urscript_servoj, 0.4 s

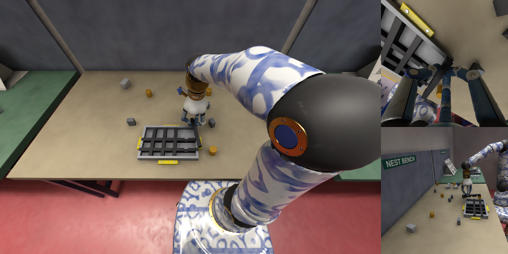R joints -28 1 -6 116 3 65 97, 372 135 933, -4 3 -100, 22 -97 -4, 8, tips 0 -16 147, 6 8 143, -5 8 143. Torso joints 403. Base. Head 0 55. Camera 12 151 1416, 57 0 -82, 0 -100 0
servoj([-0.4825, 0.0177, -0.1064, 2.0244, 0.0487, 1.1308, 1.7005])
rq_move(241)
set_thumb([0.000, -0.016, 0.147])
set_index([0.006, 0.008, 0.143])
set_middle([-0.005, 0.008, 0.143])
set_torso([0.403])
set_base([0.000, 0.000, 0.0000])
set_head([0.0005, 0.9616])

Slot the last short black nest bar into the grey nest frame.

servoj([-0.5230, 0.0087, -0.0631, 2.0943, 0.0808, 1.0595, 1.9916])
rq_move(255)
set_thumb([0.000, 0.006, 0.134])
set_index([-0.010, -0.005, 0.130])
set_middle([0.010, -0.005, 0.130])
set_head([-0.0017, 0.9602])
